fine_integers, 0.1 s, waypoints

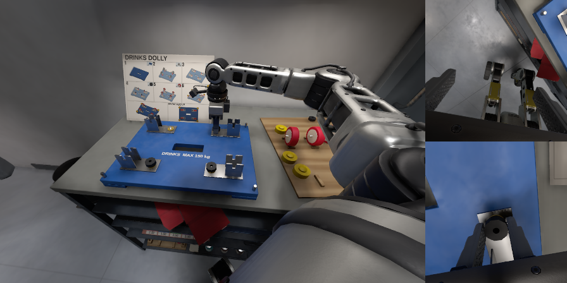R 480 -313 922, 0 0 -100, 79 -62 0, 31. L 359 179 1108, 0 0 -100, 0 -100 0, 110. Base. Head -34 42. Camera 110 -47 1257, 62 -42 -67, -56 -83 0
47956,-31325,92206,-28232,-13708,-41,3058,35895,17927,110815,31410,7,-6,11000,0,0,0,-5933,7314

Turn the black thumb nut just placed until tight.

47852,-31344,92275,-30787,-6348,65,0,35871,17919,110820,31413,6,1,11000,-3,-3,-2,-5871,7336
